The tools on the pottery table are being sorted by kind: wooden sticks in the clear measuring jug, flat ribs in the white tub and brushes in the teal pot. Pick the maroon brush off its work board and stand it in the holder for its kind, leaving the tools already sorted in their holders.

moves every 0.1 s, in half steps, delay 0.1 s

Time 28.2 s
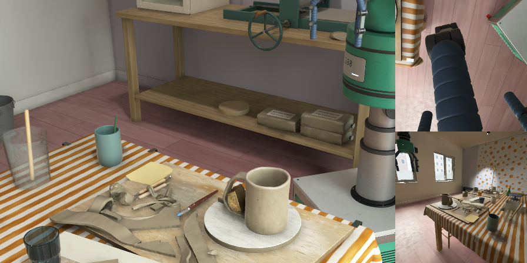C524 R587582564500600500475500597128e642447662

hold
R488502496
R470506492500498500500
R442514482500494500500
R416520476500486500500
R401526471500480500500
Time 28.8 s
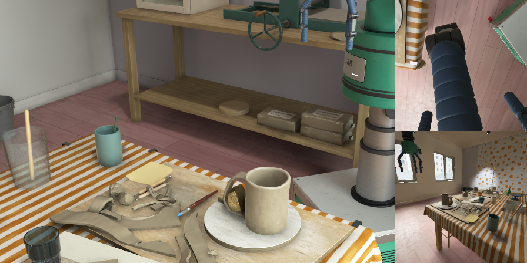C524 R577584561500600500471500596128e636451656

R394528470500476500500
R393528469499474502500
R391528468499474502500
R394532470499474502500
R395534468498474504500
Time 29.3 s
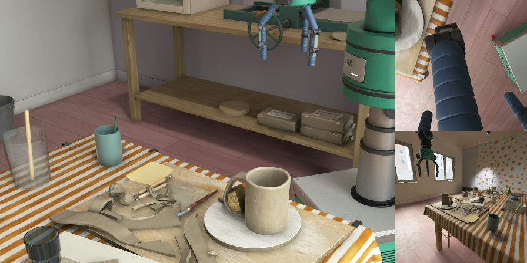C524 R550591553501600501450500587128e619463644

R396540471498474504500
R397544469499474502500
R401550471499474502500
R402558472497474501500
R412564474496478503500
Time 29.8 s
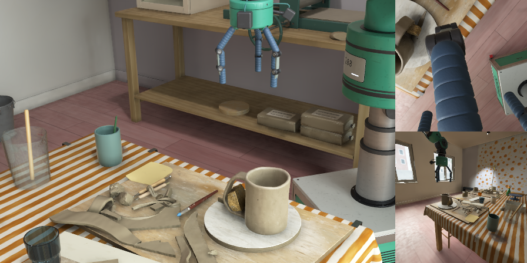C524 R524604545501600501431500573128e601481633

R418574477498482504500
R436570480
R456556485499496502500
R477532493
R493512496
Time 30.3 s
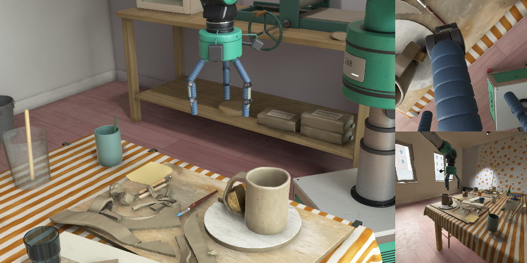C524 R510619541501600501426500567128e590497627

hold
hold
R500500500499500502500
hold
R500502500500500500460
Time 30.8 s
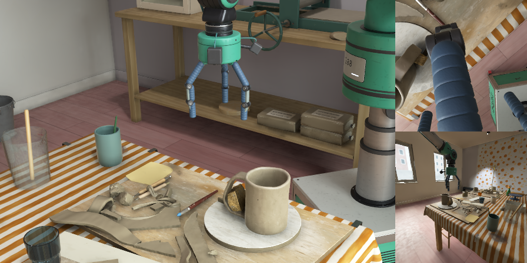C524 R509619541500600500426500567128e591497627

R492518498500500500460
R483540498500500500460
R474570498
R472594497500500500460
R476608499500500500460
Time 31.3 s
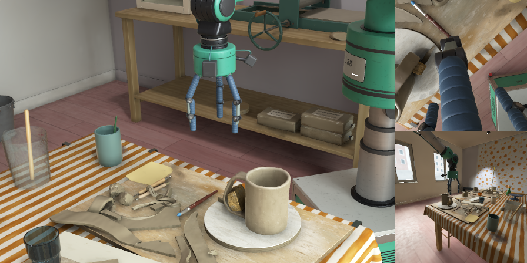C524 R505632541501600501426500567087e586507624

R482608500499500502460
R489608499499500502460
R494602499499500502460
R497582501497500501468
R497554501
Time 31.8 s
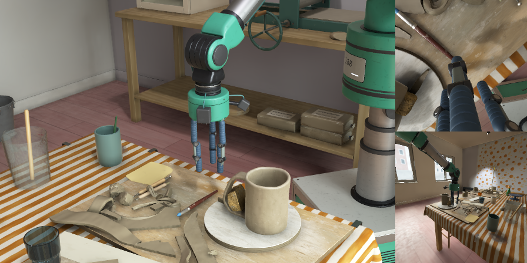C524 R502658540501600501425500567047e581523620

R499526502
hold
R500496500
hold
hold
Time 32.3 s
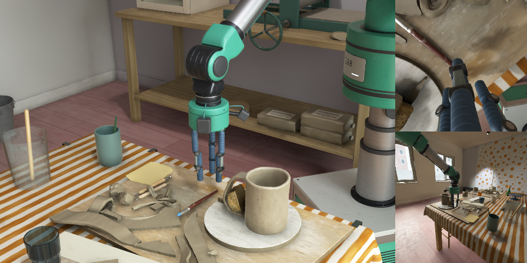C524 R502661540500600500425500567040e580525620

hold
hold
hold
R499518497500498500500
R500536496500496500500
R499554497502494501500
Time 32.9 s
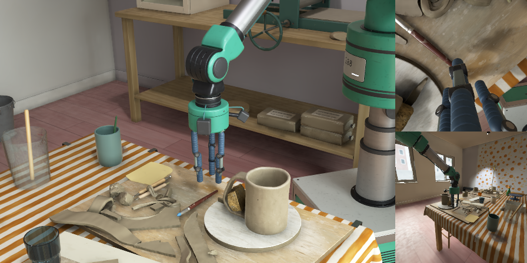C524 R502665540500600500425500566040e580528619

R500552500
R500542500500498500500
R500528500
R500510500
R500502500
